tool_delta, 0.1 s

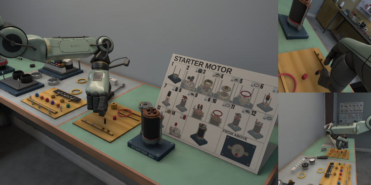R -138 531 944, -1 100 -10, -9 -10 -99, 4, tips 22 40 129, 24 73 130, 8 53 89, -14 48 79. Base. Camera 580, 0 42 91, 100 1 0

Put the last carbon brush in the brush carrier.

R500498520500500500501t500500500i500501500m500500500r500500500 B500500500
